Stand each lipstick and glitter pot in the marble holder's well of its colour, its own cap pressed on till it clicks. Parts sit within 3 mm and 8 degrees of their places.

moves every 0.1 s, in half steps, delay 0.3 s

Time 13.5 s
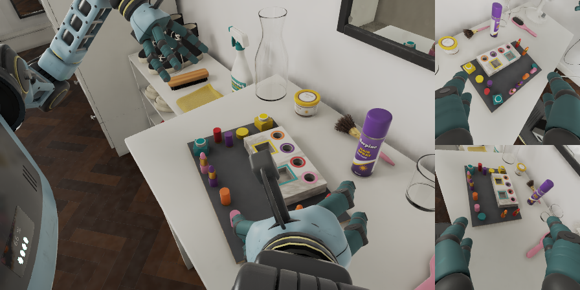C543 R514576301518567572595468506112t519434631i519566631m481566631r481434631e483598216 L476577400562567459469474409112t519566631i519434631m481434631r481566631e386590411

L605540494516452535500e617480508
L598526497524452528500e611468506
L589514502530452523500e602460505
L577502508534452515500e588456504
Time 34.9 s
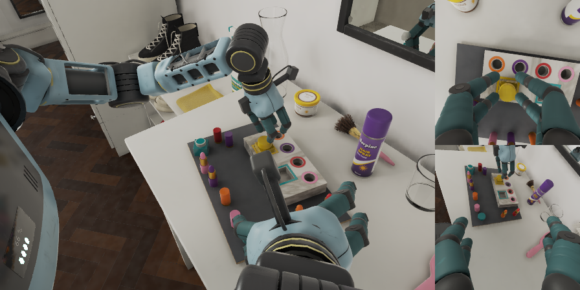C543 R514576301518566573595468506112t519434631i519566631m481566631r481434631e483598216 L519616387522597511545500411019t519518632i519482631m481480631r481519631e438589403

L498504499t500494500i500506500m500506500r500494500
L498504499t500494500i500506500m500506500r500494500
L498506499i500505500m500506500r500494500
L497506500m500506500r500495500e499496504
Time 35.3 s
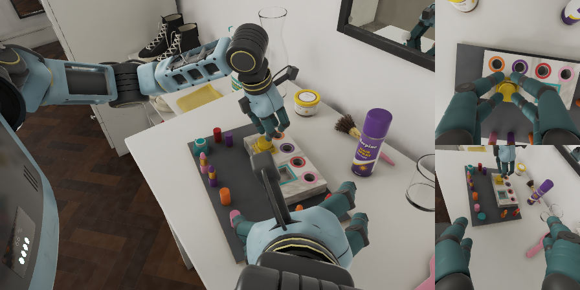C543 R514576301518566573595468506112t519434631i519566631m481566631r481434631e483598216 L519616387522597511545500411005t519510632i519489631m481487631r481513631e438589403

L497506500t500495498i500506497m500504498r500495498
L497506500i500507497m500504498
L498510499t500496498
L500514500t500496498i500507497m500505498r500495498
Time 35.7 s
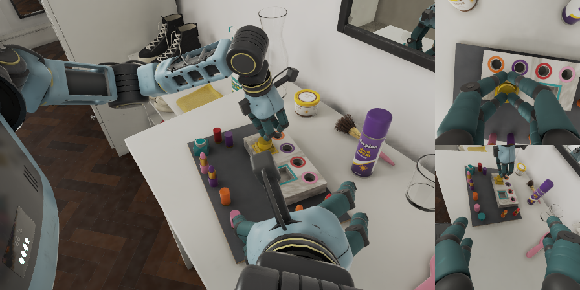C543 R514576301518566573595468506112t519434631i519566631m481566631r481434631e483598216 L519617387522597511545500411000t519506632i519493632m481493632r481507632e438589403

L500518500t500495498i500508497r500495498
L500524500
L502528501t500496498i500507497
L502530501
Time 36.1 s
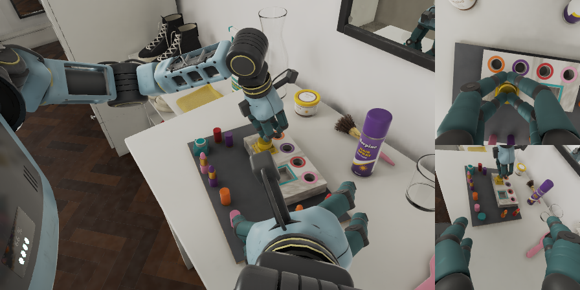C543 R514576301518566573595468506112t519434631i519566631m481566631r481434631e483598216 L519618387522597512545500411000t519505632i519493632m481493631r481506631e437589403

hold
Li500506497
L500528503t500497498
Lr500496499
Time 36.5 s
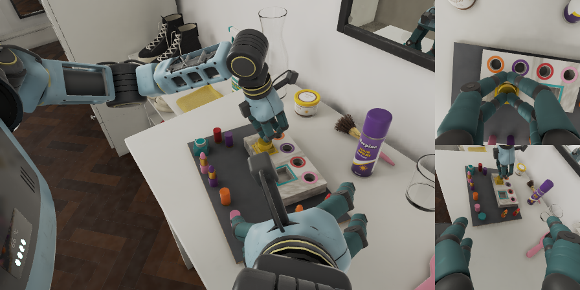C543 R514576300518566573595468506112t519434631i519566631m481566631r481434631e483598216 L519618387522597511545500411000t519505631i519493632m481493630r481506630e438589403

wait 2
L499512502i500505498
L498496499t500497499m500504499r500496499
L497486500t500503500i500498499m500499500r500502500
L496476499t500514500i500487500m500489501r500512501
L487474500501504496500t500520500i500480500m500482501r500519501
